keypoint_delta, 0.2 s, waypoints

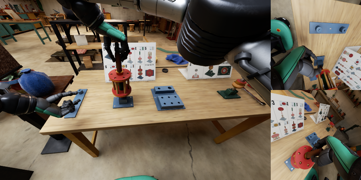R -75 166 383, 0 100 -1, 90 1 44, 18, tips 15 31 124, 24 63 125, 6 64 125, -10 43 56, -22 42 51. L -273 316 286, 66 14 74, 10 -99 10, 18, tips 15 -24 125, 15 -70 126, 6 -43 74, -10 -40 66, -22 -39 59. Base. Head -5 32. Camera 1248, 1 68 74, 100 -2 0

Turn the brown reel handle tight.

R501497498505501501494501503t500500500i500500500r500500500l501499501 L500500500500504499501495500t500499500i500500500m499500500r500500499l500500500 B500500500 E501499
